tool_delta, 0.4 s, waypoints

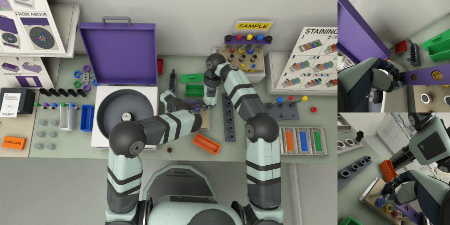R 173 894 268, 1 100 -1, -10 0 -99, 22, tips 12 21 105, 20 55 106, 5 56 106, -9 34 55. L 5 894 271, 1 100 -1, 57 -1 -82, 22, tips 13 -22 105, 21 -56 106, 6 -57 106, -8 -34 55. Base. Camera 1036, 0 97 25, 100 0 0

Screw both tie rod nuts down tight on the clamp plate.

R500500500500500531483t502516496i499491497m500494497r500500498 L500500501500500531483t500488496i499505498m499506498r500500497
